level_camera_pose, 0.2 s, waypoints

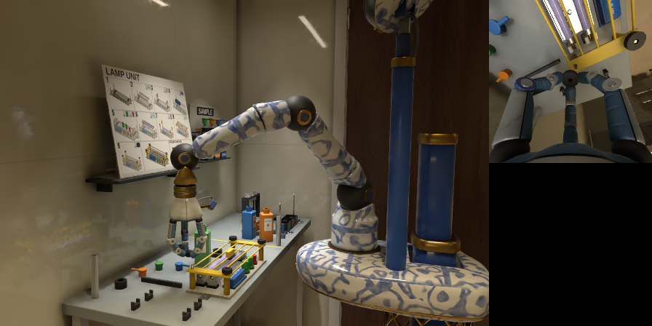R -154 321 998, 0 100 0, 22 -1 -98, 18, tips 0 -21 146, 17 10 146, -9 5 142. Base. Camera 430, 0 8 100, 100 0 0
R462580500500600500522499402018t500500500i500500500m500500500 B500500500

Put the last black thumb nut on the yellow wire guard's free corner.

R464580499501600500550499413003t500514493i490483492m503498499
